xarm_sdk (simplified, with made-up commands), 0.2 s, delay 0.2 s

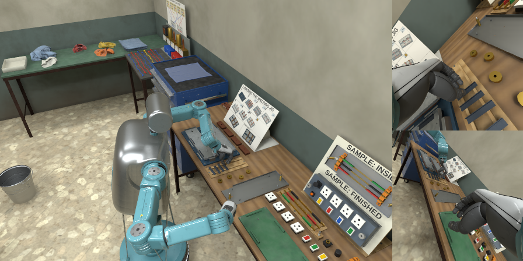R 392 -437 191, 15 21 -97, 55 79 26, 22, tips 15 29 124, 22 65 125, 4 65 125. L 501 67 47, -1 0 -100, -97 -25 1, 10, tips 15 -34 124, 21 -60 125, 4 -59 125. Base. Camera 173 -1203 1198, 10 81 -57, 99 -15 -4
right.set_servo_cartesian([391.6, -437.1, 191.4, 164.9, 0.2, 145.2])
right.set_gripper_position(192)
right.move_thumb(14.9, 28.7, 124.0)
right.move_index(21.6, 65.5, 125.4)
right.move_middle(4.1, 65.2, 125.4)
left.set_servo_cartesian([501.3, 66.5, 47.5, 179.3, 0.0, -75.7])
left.set_gripper_position(90)
left.move_thumb(14.9, -34.5, 124.0)
left.move_index(20.6, -59.8, 125.2)
left.move_middle(4.1, -59.5, 125.5)
base.move(0.0, 0.0, 0.0)

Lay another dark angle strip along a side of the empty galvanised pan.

right.set_servo_cartesian([391.4, -436.7, 191.7, 164.9, 0.2, 145.2])
right.set_gripper_position(196)
right.move_thumb(14.7, 28.7, 124.0)
right.move_index(21.5, 65.5, 125.4)
right.move_middle(4.0, 65.4, 125.4)
left.set_servo_cartesian([502.0, 66.1, 41.5, 179.8, 0.0, -75.6])
left.move_thumb(15.0, -34.3, 124.1)
left.move_middle(4.1, -59.5, 125.4)
base.move(0.1, 0.1, 0.0)
